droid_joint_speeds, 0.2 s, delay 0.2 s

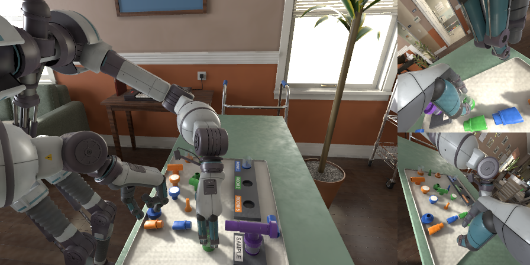R joints 93 83 -96 136 51 -40 31, 493 -268 148, 0 1 -100, 82 57 1, 12, tips 21 35 153, 23 81 155, 9 54 93. L joints 79 12 -76 86 65 -57 -13, 645 -247 63, 0 0 -100, -17 99 0, 31, tips 21 -32 154, 30 -82 155, 6 -84 155. Torso joints 485. Base. Camera 702 -713 592, -14 89 -43, 99 14 -3

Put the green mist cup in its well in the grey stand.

[0.00, 0.00, 0.00, 0.00, 0.00, 0.00, 0.00, 0.89, 0.000, 0.000, 0.000, 0.000, 0.000, 0.000, 0.000, 0.000, 0.000, 0.03, 0.01, 0.02, 0.04, 0.01, -0.04, 0.03, 0.88, 0.000, 0.000, 0.000, -0.004, 0.005, 0.001, 0.000, 0.000, 0.000, 0.000, 0.000, 0.000, 0.00]
